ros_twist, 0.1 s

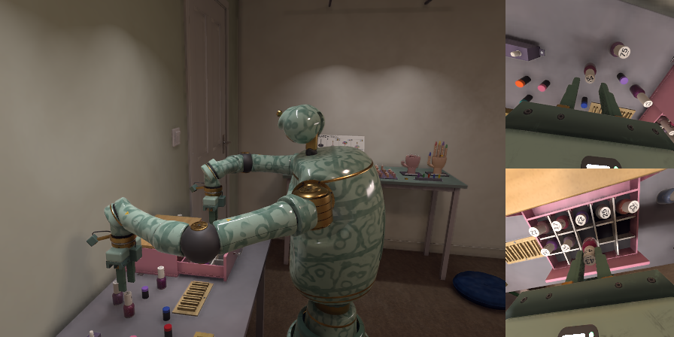R 456 -48 149, 0 0 -100, 1 -100 0, 20. L 603 323 110, 0 1 -100, 1 -100 -1, 37. Base. Camera 97 1113 661, 17 -96 -23, -98 -18 1

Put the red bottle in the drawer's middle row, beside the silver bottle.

right_twist: {linear: {x: 0.005, y: 0.012, z: -0.034}, angular: {x: 0.00, y: 0.00, z: 0.00}}
right_gripper: {position: 0.000}
left_twist: {linear: {x: 0.000, y: 0.000, z: 0.000}, angular: {x: 0.00, y: 0.00, z: 0.00}}
left_gripper: {position: 0.037}
cmd_vel: {linear: {x: 0.000, y: 0.000}, angular: {z: 0.00}}
